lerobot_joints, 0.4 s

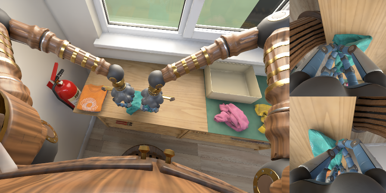R joints 17 92 -125 122 72 -55 -24, 432 34 953, -4 9 -100, -69 72 9, 0, tips 0 5 177, 15 -1 175, 5 24 179, -22 2 175. L joints 47 94 -129 132 68 -54 -47, 430 177 956, -6 -9 -99, 72 69 -10, 5, tips 0 13 181, 13 0 181, 0 -12 181, -14 0 181. Torso joints 484. Base. Camera 101 12 1710, 46 7 -88, 15 -99 0
{"right_j1.pos": 16.6, "right_j2.pos": 91.9, "right_j3.pos": -124.5, "right_j4.pos": 121.7, "right_j5.pos": 72.5, "right_j6.pos": -54.6, "right_j7.pos": -24.5, "right_grip.pos": 0, "right_thumb_x.pos": 0.0, "right_thumb_y.pos": 4.6, "right_thumb_z.pos": 176.9, "right_index_x.pos": 14.7, "right_index_y.pos": -1.1, "right_index_z.pos": 174.8, "right_middle_x.pos": 4.6, "right_middle_y.pos": 24.4, "right_middle_z.pos": 179.0, "right_ring_x.pos": -21.8, "right_ring_y.pos": 1.6, "right_ring_z.pos": 175.4, "left_j1.pos": 47.1, "left_j2.pos": 93.8, "left_j3.pos": -129.0, "left_j4.pos": 132.2, "left_j5.pos": 67.8, "left_j6.pos": -54.3, "left_j7.pos": -47.4, "left_grip.pos": 3, "left_thumb_x.pos": 0.0, "left_thumb_y.pos": 12.8, "left_thumb_z.pos": 180.7, "left_index_x.pos": 13.3, "left_index_y.pos": 0.3, "left_index_z.pos": 180.7, "left_middle_x.pos": 0.2, "left_middle_y.pos": -12.0, "left_middle_z.pos": 181.3, "left_ring_x.pos": -13.8, "left_ring_y.pos": -0.2, "left_ring_z.pos": 181.4, "t1.pos": 484.3, "forward.pos": 0.0, "left.pos": 0.0, "turn_left.pos": 0.0}

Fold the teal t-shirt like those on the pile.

{"right_j1.pos": 19.6, "right_j2.pos": 95.9, "right_j3.pos": -120.9, "right_j4.pos": 121.2, "right_j5.pos": 81.7, "right_j6.pos": -54.8, "right_j7.pos": -32.3, "right_grip.pos": 0, "right_thumb_x.pos": 0.0, "right_thumb_y.pos": 12.6, "right_thumb_z.pos": 171.9, "right_index_x.pos": 5.8, "right_index_y.pos": -0.1, "right_index_z.pos": 169.9, "right_middle_x.pos": -0.4, "right_middle_y.pos": 5.4, "right_middle_z.pos": 169.0, "right_ring_x.pos": -12.1, "right_ring_y.pos": -0.2, "right_ring_z.pos": 170.5, "left_j1.pos": 45.5, "left_j2.pos": 98.4, "left_j3.pos": -124.3, "left_j4.pos": 130.2, "left_j5.pos": 79.3, "left_j6.pos": -54.0, "left_j7.pos": -52.8, "left_grip.pos": 0, "left_thumb_x.pos": 0.0, "left_thumb_y.pos": -17.6, "left_thumb_z.pos": 160.0, "left_index_x.pos": -27.6, "left_index_y.pos": 0.2, "left_index_z.pos": 149.1, "left_middle_x.pos": 0.0, "left_middle_y.pos": 30.7, "left_middle_z.pos": 148.7, "left_ring_x.pos": 30.4, "left_ring_y.pos": -0.2, "left_ring_z.pos": 148.4, "t1.pos": 485.3, "forward.pos": 0.0, "left.pos": 0.0, "turn_left.pos": 0.0}
